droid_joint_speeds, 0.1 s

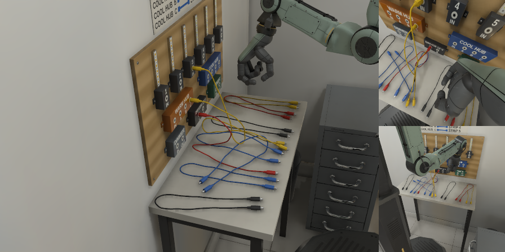R joints 5 2 104 17 -99 -17, 455 46 186, -47 8 -88, 84 36 -41, 7, tips 22 38 129, 24 75 131, 8 53 89, -14 48 80. Torso joints 822. Base. Camera -223 1052 780, 61 -59 -53, -72 -69 -6

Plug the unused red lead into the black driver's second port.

[0.40, 0.28, -0.74, 0.43, -0.14, -1.53, 0.94, 0.000, 0.000, 0.000, 0.000, 0.000, 0.000, 0.000, 0.000, 0.000, 0.000, 0.000, 0.000, 0.000, 0.000, 0.000, 0.00]
